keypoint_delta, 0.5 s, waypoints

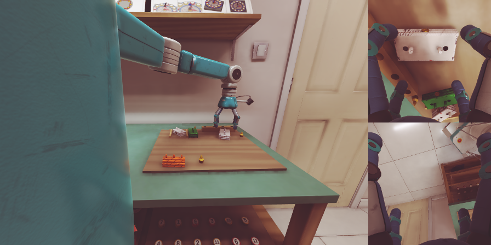R 367 -211 -329, 0 100 0, -51 0 86, 126, tips 0 -73 123, 72 0 123, 0 72 123, -72 0 123. L 194 163 551, -1 100 0, 44 0 -90, 95, tips 0 54 123, 55 0 123, 0 -55 123, -55 0 123. Base. Head 60 16. Camera 1036, 0 27 96, 100 0 0

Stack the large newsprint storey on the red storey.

R500500501 L499543501496501507504501492t500497500i493500500m500507500r507500500 B501500500 E500500
